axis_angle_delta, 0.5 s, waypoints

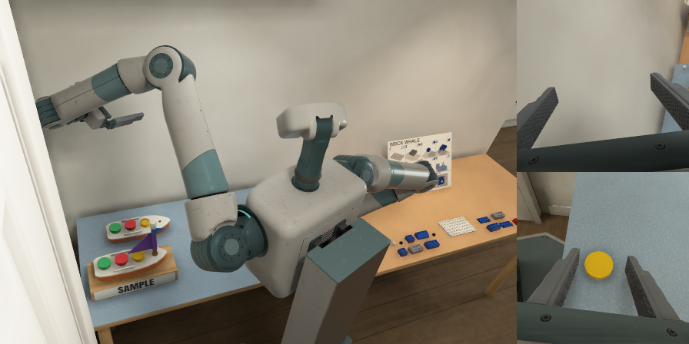R 235 -233 49, 29 66 -69, 92 -39 0, 64. L 667 159 640, 30 -91 -28, -90 -18 -41, 128. Camera -400 642 1317, 54 -56 -63, -65 -75 11

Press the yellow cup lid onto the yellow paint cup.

right position: -0.5 -0.5 -0.5; rotation: -0.36 0.66 0.66 0.1
left position: 0.0 0.0 0.0
